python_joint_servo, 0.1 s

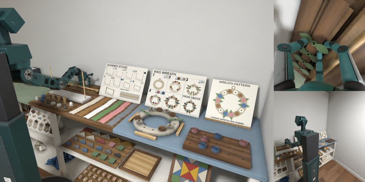R joints -1 55 50 -19 -47 -159, 782 -25 891, 33 -8 -94, -91 24 -34, 45, tips 0 -47 153, 22 12 155, -18 10 154. Torso joints 585. Base. Camera -779 -886 1535, 90 21 -38, 22 -97 0
arm.servo_j([-0.020, 0.956, 0.871, -0.325, -0.824, -2.772])
arm.gripper.move(0.045)
arm.move_thumb(0.000, -0.047, 0.153)
arm.move_index(0.022, 0.012, 0.155)
arm.move_middle(-0.018, 0.010, 0.154)
torso.move(0.585)
base.move(0.000, 0.000, 0.000)

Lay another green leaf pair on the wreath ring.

arm.servo_j([-0.024, 0.988, 0.905, -0.330, -0.901, -2.771])
arm.gripper.move(0.030)
arm.move_index(0.017, 0.010, 0.154)
arm.move_middle(-0.013, 0.008, 0.152)
